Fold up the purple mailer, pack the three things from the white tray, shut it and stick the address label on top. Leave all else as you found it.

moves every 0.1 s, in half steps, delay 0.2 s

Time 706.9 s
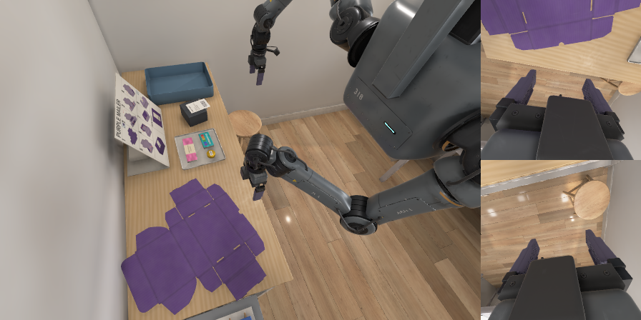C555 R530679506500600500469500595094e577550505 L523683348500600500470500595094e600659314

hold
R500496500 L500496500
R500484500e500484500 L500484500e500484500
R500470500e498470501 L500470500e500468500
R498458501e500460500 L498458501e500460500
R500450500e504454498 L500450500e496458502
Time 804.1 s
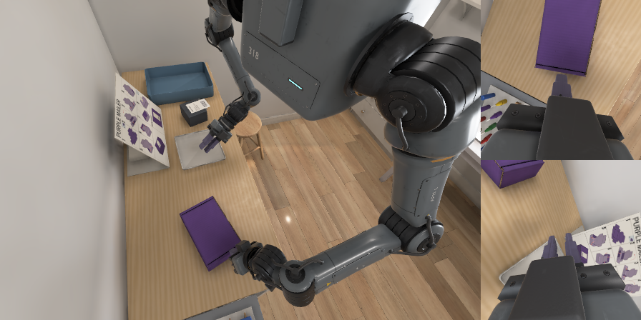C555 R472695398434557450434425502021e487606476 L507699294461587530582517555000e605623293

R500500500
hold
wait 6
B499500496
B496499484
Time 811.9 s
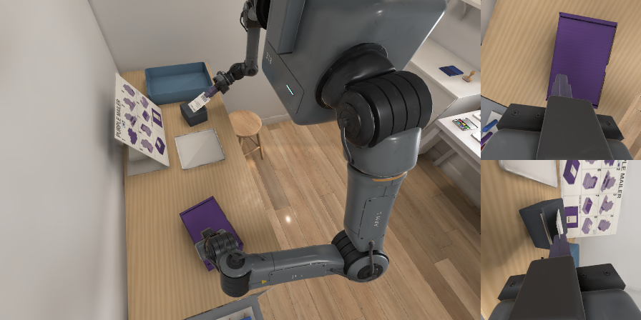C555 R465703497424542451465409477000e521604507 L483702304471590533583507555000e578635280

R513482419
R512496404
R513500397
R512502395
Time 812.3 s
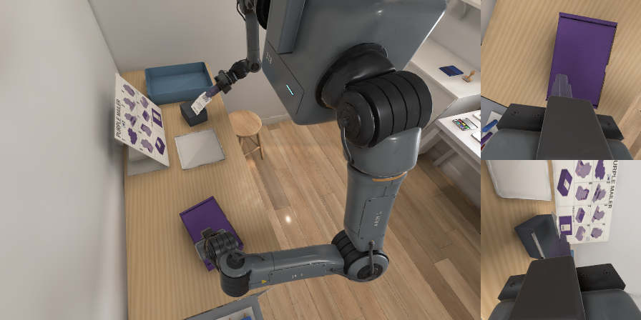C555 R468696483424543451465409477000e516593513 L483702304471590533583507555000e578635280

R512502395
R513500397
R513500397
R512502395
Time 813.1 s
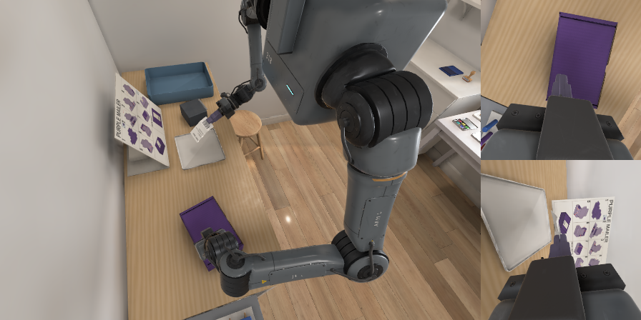C555 R474697434424542451465409477000e520605507 L483702304471590533583507555000e578635280

R512502395
R513500397e516556455
R513500397e516558450
R512502395e520558444
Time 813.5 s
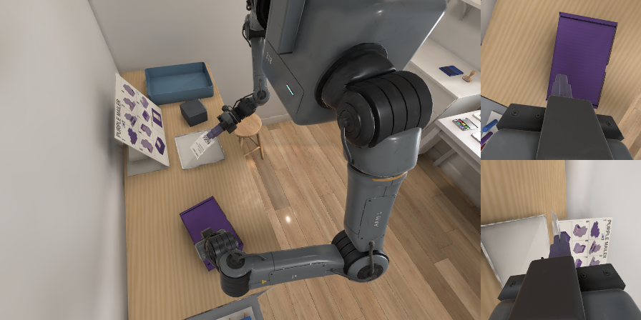C555 R477697411424542451465409477000e525617499 L483702304471590533583507555000e578635280

R513502397e522556439
R513500397e521552432
R513500397e520550426
R511502397e521548422
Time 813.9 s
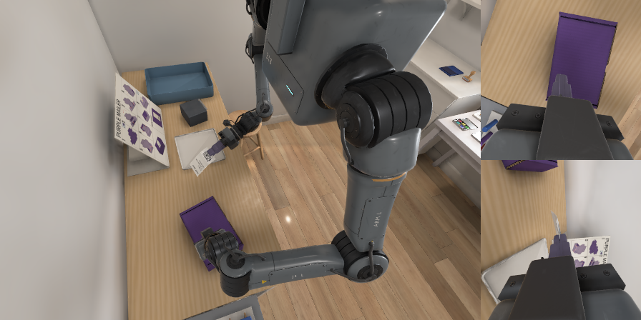C555 R480697388424542451465409477000e529629485 L483702304471590533583507555000e578635280

R513502397499502498500e521544417
R513500397
R513500397500500500500
R513502397
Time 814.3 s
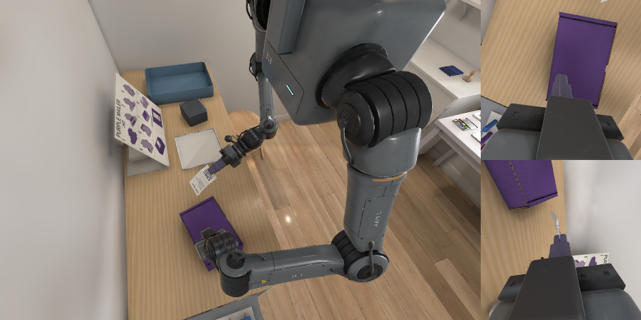C555 R482697365424542451464409477000e534639466 L483702304471590533583507555000e578635280

R513502397
R513502397
R513500397
R511500397
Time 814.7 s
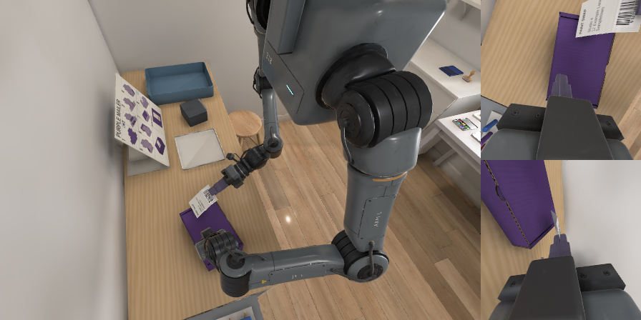C555 R485698342423542451465409477000e538644445 L483702304471590533583507555000e578635280

R509500430
R504500471
hold
hold
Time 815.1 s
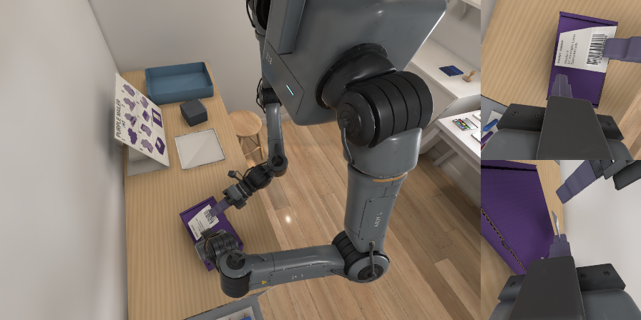C555 R487698326423542451465409477000e540644430 L483702304471590533583507555000e578635280

R500520500
R503542501
R510546506
R519544511 L498502505
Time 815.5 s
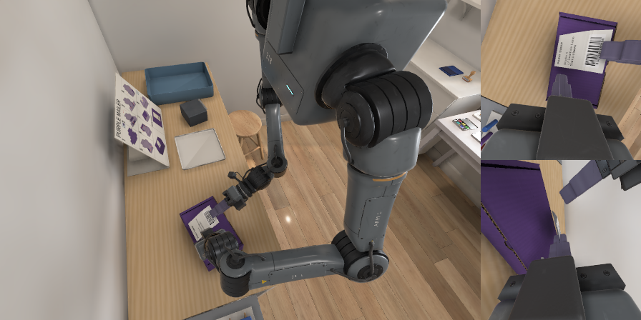C555 R487701326424542451464409477000e540644429 L483702304471590533583507555000e578635280

R519542513 L483510530
R516536510 L466520558
R508528507 L457526569500502500500
R504522505 L462530564e467522542
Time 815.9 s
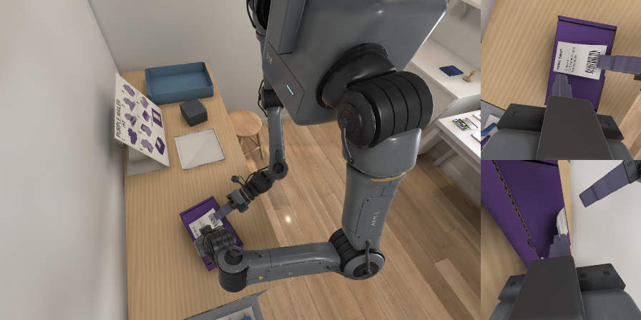C555 R491711329424542451465409477000e542643426 L479704311471590533583507555000e574638283

L475538545
L488546526
R503502501 L497540508
R502502499500500500513 L500528500
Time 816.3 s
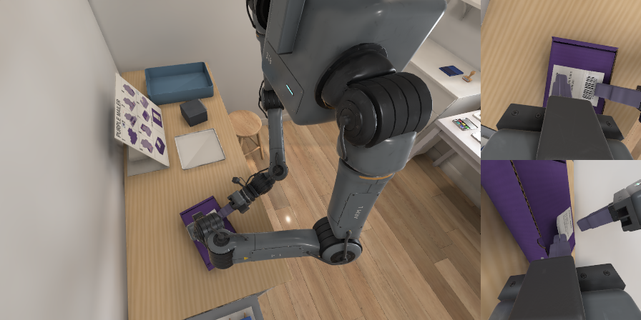C555 R491714329423542451465409477000e542643424 L473711321471590534584507554000e569641290

L502516499
hold
hold
hold
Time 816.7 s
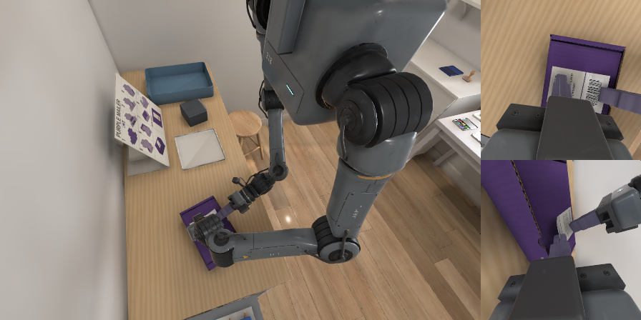C555 R491714329423542451465409477000e542643424 L473715321471590534584507554000e569641291

hold
R505502502
R512498507
R525492515
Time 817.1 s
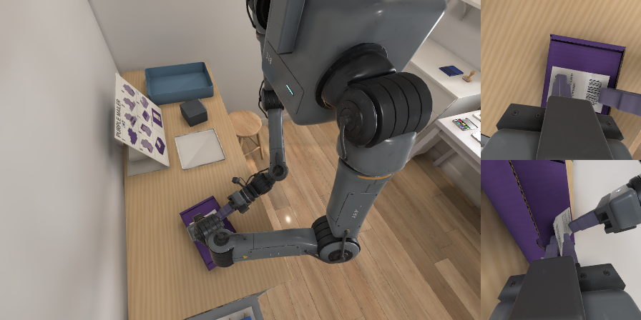C555 R491714329423541451465409478013e542643424 L473715321471590534584507554000e569641291

R533486522
R531482528501500497515 L502506499
R516470548504500494500e498502570 L509494505
R499458573506500490531 L519484511
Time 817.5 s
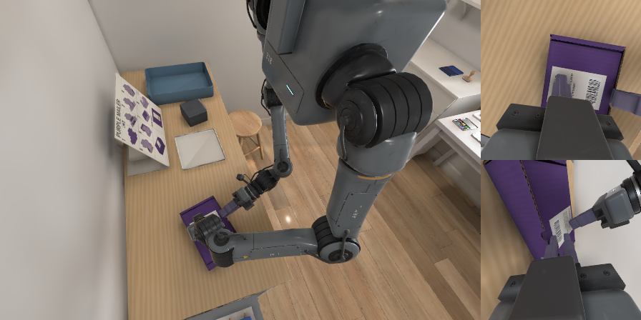C555 R496712333424542451464409477013e544643428 L473715321471590534584507554000e569641291

R489452585508500489500 L533486524
R488450583507500488540 L545498530
R490450582507500488527 L534512520
R488454577508500489500 L512520507
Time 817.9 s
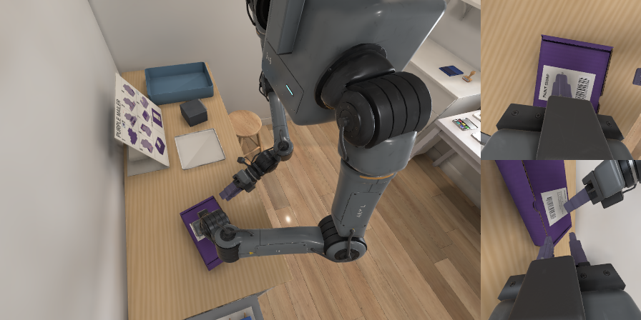C555 R496701350428552454456415472048e543642453 L480713326471590533584507554000e576641291

R489472547504500494500 L499516503
L500504500
L506492504
L516480510
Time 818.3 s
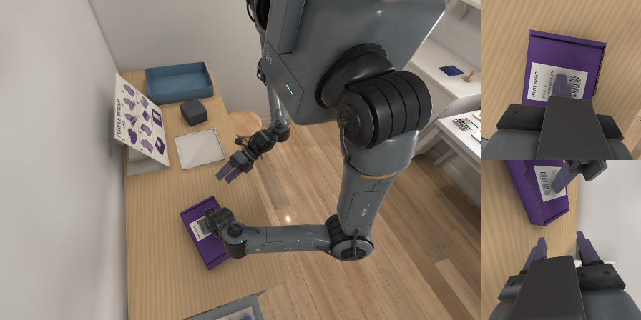C555 R495694361432558455452418469060e541639464 L482716327471590533584507554000e577640292

L532484520
L544500528
L534516521
L512522507
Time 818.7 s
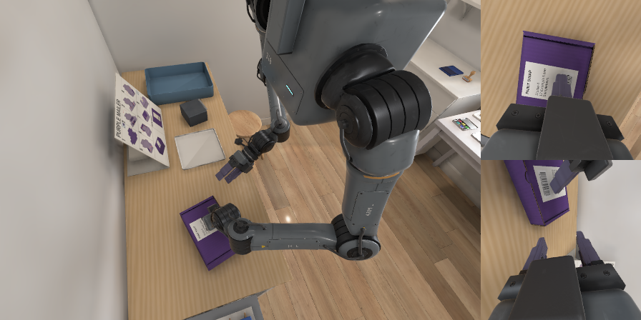C555 R495695361431557455452418469060e541639464 L487713330471590533584507554000e581640292

L497516499
L497500499
L503466496e508498503
L509428491500500500514
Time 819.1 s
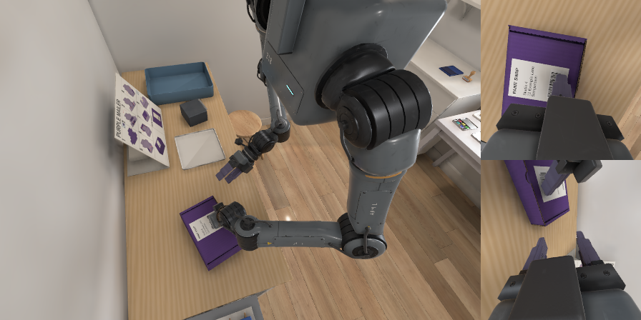C555 R495695361431557455452418469060e541639464 L490716332471590533584507554000e584639293

L529428473499500503500
L550448452497500504529
L566460442495500504500
L569462436496500506528
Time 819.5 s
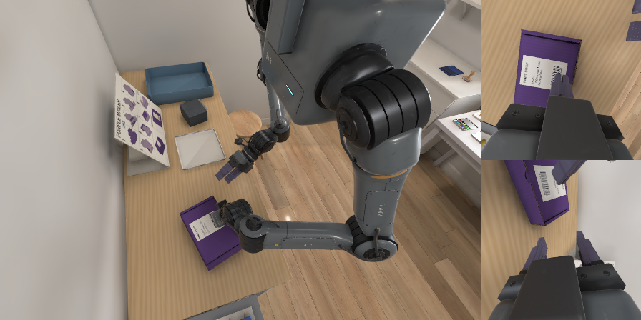C555 R495695361431557455452418469060e541639464 L496702326469590532583509554016e592634288

L571462435496500506500e578434463
L571462435496502506517e577428470
L571462435496502506500e574420474
L566466438495500504500
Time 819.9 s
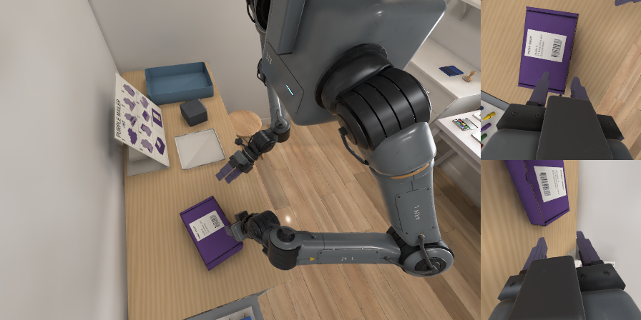C555 R495695361431557455452418469060e541639464 L511694312465589530583514554059e610620280

L540480463
L513494490
hold
hold
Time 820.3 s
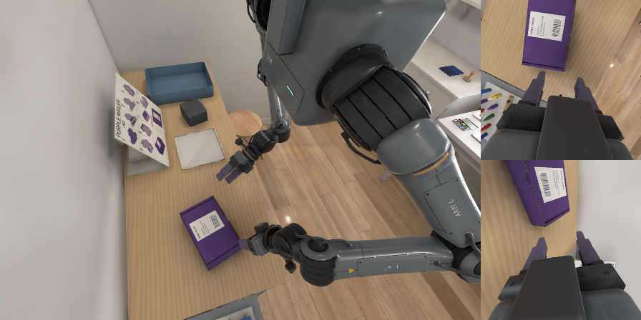C555 R495695361431557455452418469060e541639464 L521689303464589528583517553060e619609277

hold
hold
hold
hold
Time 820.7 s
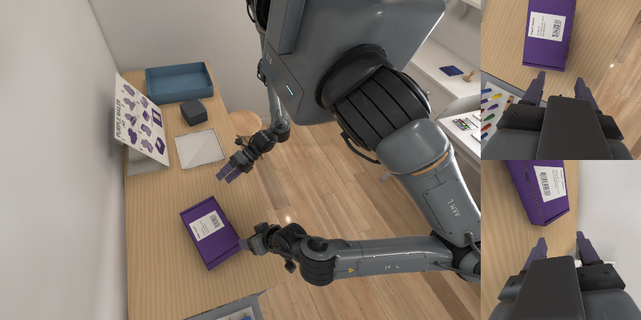C555 R495695361431557455452418469060e541639464 L520689303464589528583517553060e619609278

hold
hold
hold
hold
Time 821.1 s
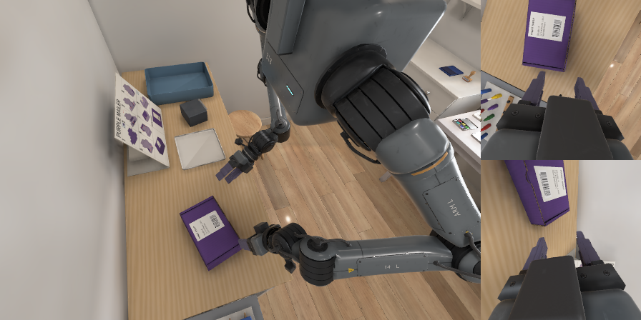C555 R495695361431557455452418469060e541639464 L520689303464589528583517553060e619609278

hold
hold
hold
hold
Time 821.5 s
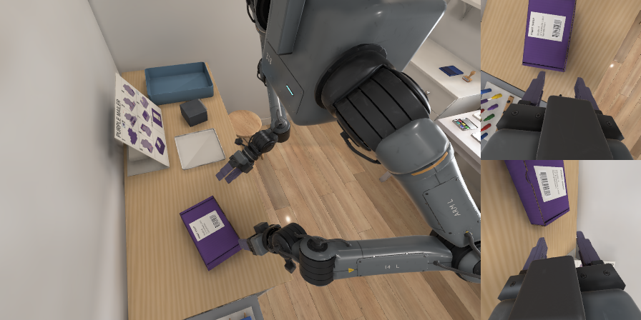C555 R495695361431557455452418469060e541639464 L520689303464589528583517553060e619609278

done
